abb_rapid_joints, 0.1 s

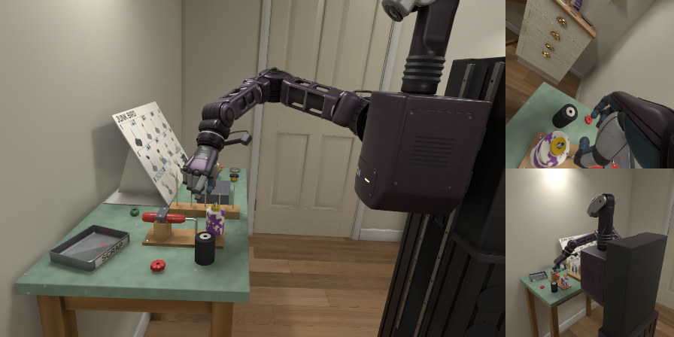R joints 105 38 -114 108 111 -36 -21, 461 -13 124, 2 3 -100, 19 98 3, 21, tips 14 16 90, 14 62 91, 6 37 62, -8 33 55, -18 33 50. Torso joints 605. Base. Camera 338 602 400, 3 -95 -30, -100 -5 7
MoveAbsJ [105.4,37.9,-113.9,107.6,110.5,-35.6,-21.4], vmax, fine, tool0;
g_MoveTo 20.8;
Set_thumb [13.7,16.2,90.4];
Set_index [14.0,62.4,91.5];
Set_middle [5.7,36.7,62.1];
Set_ring [-8.4,33.4,55.4];
Set_little [-17.6,33.0,50.2];
Set_torso [604.6];
Set_base [0.0,0.0,0.0];

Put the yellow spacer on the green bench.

MoveAbsJ [102.6,42.8,-112.7,109.9,113.8,-38.5,-31.6], vmax, fine, tool0;
g_MoveTo 21.3;
Set_thumb [13.9,15.9,90.6];
Set_index [14.1,62.3,91.6];
Set_middle [5.7,36.7,62.2];
Set_ring [-8.4,33.4,54.9];
Set_little [-17.7,33.1,49.8];
